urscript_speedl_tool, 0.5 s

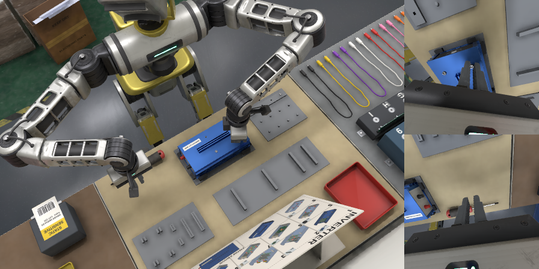R -263 1035 388, 0 100 0, -85 0 -53, 11. L 39 1082 548, -1 100 0, 2 0 -100, 8. Base. Camera 1155, -6 89 46, 100 7 0

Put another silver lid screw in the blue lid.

speedl(in_tool([0.000, 0.000, 0.000, 0.00, 0.00, 0.00]), a=5) # right
rq_move(230) # right
speedl(in_tool([0.000, 0.000, 0.001, -0.01, 0.00, 2.09]), a=5) # left
rq_move(254) # left
set_base([0.000, 0.000, 0.000])
